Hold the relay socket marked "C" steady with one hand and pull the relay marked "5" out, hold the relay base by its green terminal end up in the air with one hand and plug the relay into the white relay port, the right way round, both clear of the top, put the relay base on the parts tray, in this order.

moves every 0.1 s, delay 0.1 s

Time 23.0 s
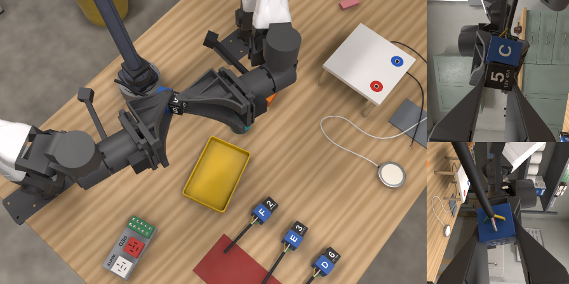C570 R487675335582506557493402520032 L489671330419492442509596474027

R432514547511459513500 L562473445490460502500
R432500548499456493500 L559487447506465518500
R432496548495455487500 L558490447510466523500
R432498548495455488500 L558488448507466520500
R434511547506457507500 L559474447489461504500
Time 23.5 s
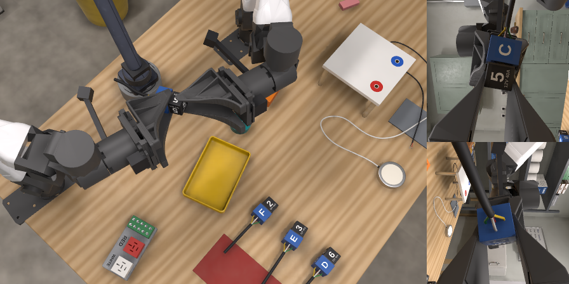C570 R487674335582505557491403521032 L489671329419491442506597477027

R434524546519460528500 L560459446473456488500
R434528546523461534500 L560455446469455483500
R434526546523461533500 L559457446472456486500
R433512546511458513500 L559471446490460503500
R433499547500456493500 L559486447506464519500
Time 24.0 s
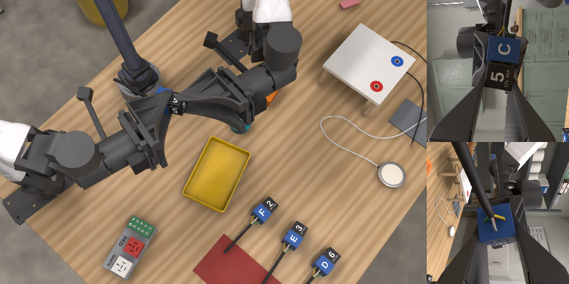C570 R487676335582507557495402519032 L489671329419495441513596474027

R433496547496455487500 L559489447510465523500
R433498547496455489500 L559487447507465521500
R434510546507457507500 L560473447489460504500
R435524546519460528500 L561457446473456488500
R435528546523461534500 L561453446469455483500
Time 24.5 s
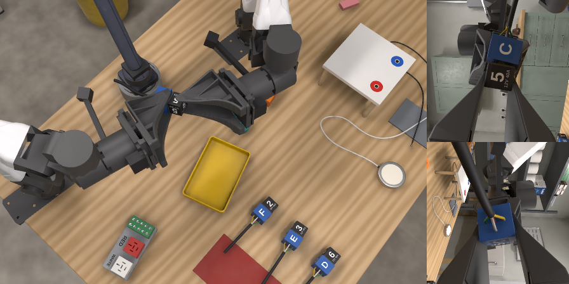C570 R487675335582506557492403521032 L489671329419492442508597475027

R434525546523461533500 L561455446472455486500
R434512546511458513500 L560470447490460503500
R434500546499455493500 L559486448506464519500
R434496546495454487500 L559490448510465523500
R434498546495455489500 L559488449507465521500
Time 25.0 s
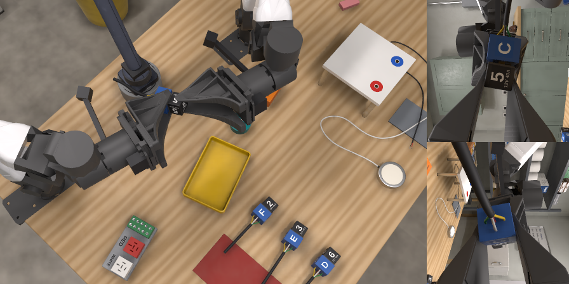C570 R486675335582505557492402520032 L490671329419493442508597478027

R434510545506457508500 L560473448488461504500
R434522545519460528500 L561457447472457488500
R434526545523461534500 L561453447468455483500
R434526545525462536500 L561451447468455483500
hold
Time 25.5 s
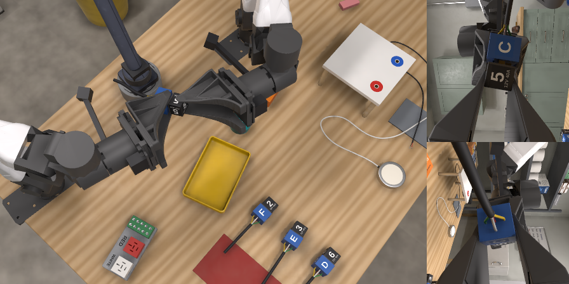C570 R486677335582508557496402519032 L490671329420495441513595473027

hold
R434521545 L560452446
hold
R435517545520461525500 L559454447474460496500
R439503543509459507500 L555469449489464509500
R443489541498458488500 L550484451505469522500
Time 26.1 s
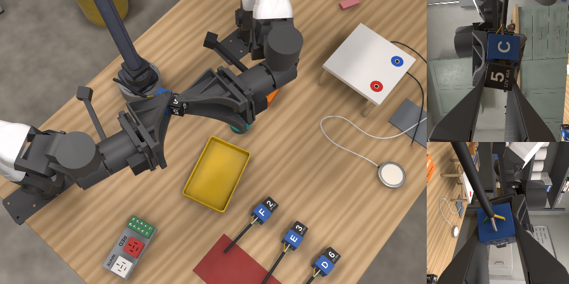C570 R486677335582508557498402517032 L490672329420497440516595474027

R445483540492457480500 L549488452510470526500
R446483539490457479500 L549486453507469522500
R446496539501459498500 L552472453489464505500
R447509539514463519500 L555457451473459488500
R446517539520464528500 L555456450470458483500
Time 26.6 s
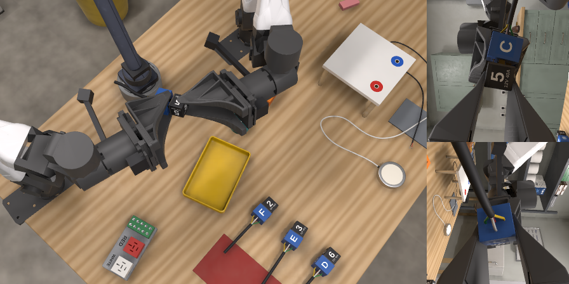C570 R487674334582504558489403522032 L490671329419491442506597476027

R446518539522465530500 L554456450470458483500
R446516538521466528500
hold
R445513539 L553455450
hold
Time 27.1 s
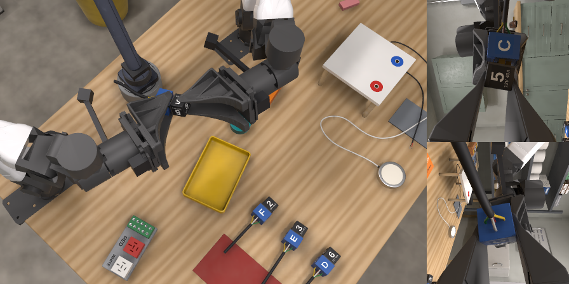C570 R487676334581508558496402519032 L491671329421496439517595472027

R445508540517464518500 L552456451476464497500
R442499543506462500500 L549470453492467510500
R440489546494459482500 L546485455507471524500
R439487547491459478500 L546489456511472527500
R439492546492459482500 L546488455508471523500
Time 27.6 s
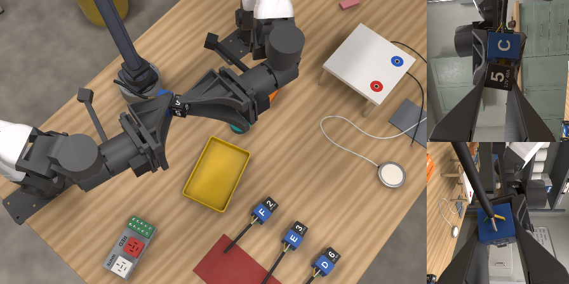C570 R487675334582505558492402520032 L490671329420494440510597476027

R441508545505462504500 L550477454490466504500
R442523543518465527500 L555463451474460487500
R443529543522466535500 L555461450470458482500
R443528543524467536500 L554459450470458482500
L532466469
